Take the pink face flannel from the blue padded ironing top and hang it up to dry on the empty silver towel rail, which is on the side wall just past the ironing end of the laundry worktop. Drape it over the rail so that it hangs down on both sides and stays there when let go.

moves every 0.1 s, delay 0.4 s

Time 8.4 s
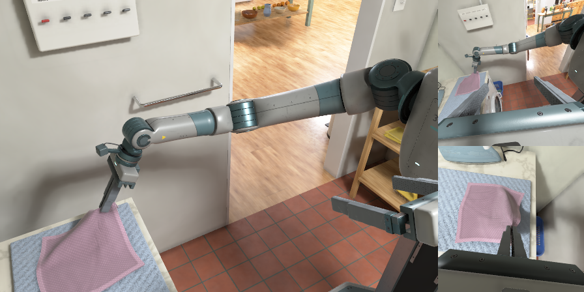C536 R417693435454586478456500590004e522648491 L566610364463550578591503541128e622645274

R514429521499507502500
R517432530500508502500
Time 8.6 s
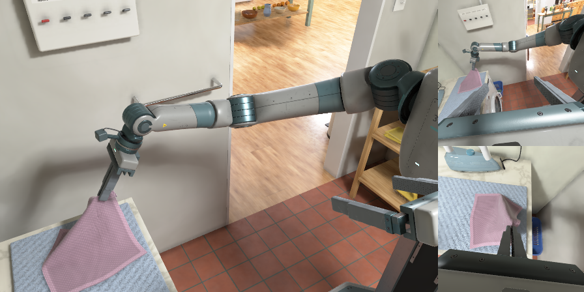C536 R418678436452585478458500591004e521642494 L566610364463550578591503541128e622645274

R520437537500509502500
R522442544500510503500
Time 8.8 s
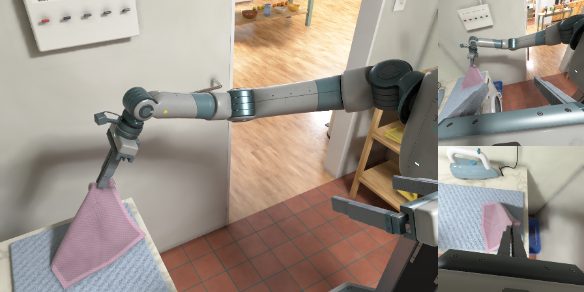C536 R419670437451585479460500591004e520640495 L566610364463550578591503541128e622645274

R524449550499511503500
R525454555499512503500
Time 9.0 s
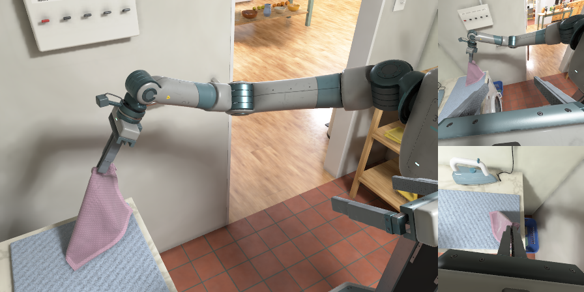C536 R421656442449584481464500593004e520634499 L566610364463550578591503541128e622645274

R526458559500513503500e515488535
R527461561500513503500
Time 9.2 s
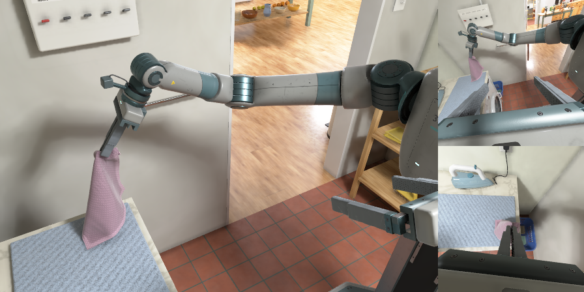C536 R423649447447583483467499595004e520632502 L566610364463550578591503541128e622645274

R528463562500514503500
R528463562500514502500
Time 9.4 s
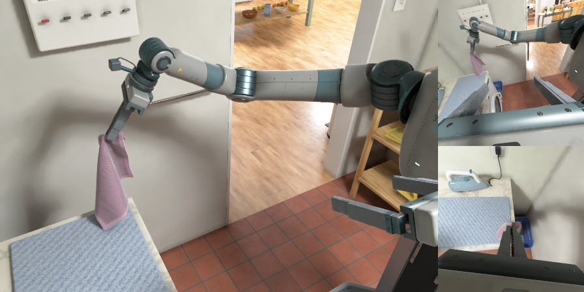C536 R428639457444582486475499597004e523628511 L566610364463550578591503541128e622645274

R528463562500514502500
R528462562500513503500
